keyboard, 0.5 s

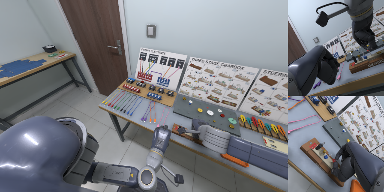R 277 526 242, 13 99 1, 25 -5 97, 1, tips 17 34 106, 19 55 108, 7 44 64, -10 42 58, -22 41 52. L 130 503 234, 39 65 66, -19 75 -63, 0, tips 21 -44 80, 18 -48 125, 6 -43 74, -10 -40 66, -22 -38 60. Base. Camera 573, 0 70 71, 100 0 0

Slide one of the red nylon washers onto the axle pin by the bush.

R> f21 x1
